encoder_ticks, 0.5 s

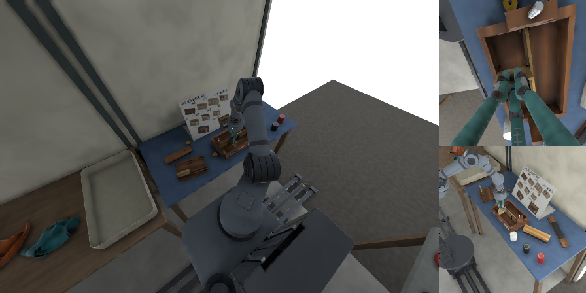R joints 66 -37 55 94 -9 36 20, 483 -336 93, 0 0 -100, 86 52 1, 12. Torso joints 856. Base. Camera 1 125 882, 50 -36 -79, -58 -81 0
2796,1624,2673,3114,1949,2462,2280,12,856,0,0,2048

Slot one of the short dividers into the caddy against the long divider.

2795,1626,2699,3107,1956,2439,2285,8,856,0,0,2048
